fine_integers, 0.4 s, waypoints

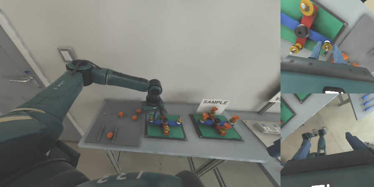R 331 -280 258, 0 0 -100, 0 -100 0, 110. L 447 123 68, 0 0 -100, -61 80 0, 36. Base. Camera 108 36 507, 72 33 -61, 42 -91 0
33076,-27957,25789,31416,-30,5,11000,44681,12324,6811,-10037,29747,-13,3641,0,0,0

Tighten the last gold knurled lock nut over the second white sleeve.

33081,-27947,25795,31417,-29,6,11000,44661,12327,6820,-22660,21723,7,3641,-23,-9,0
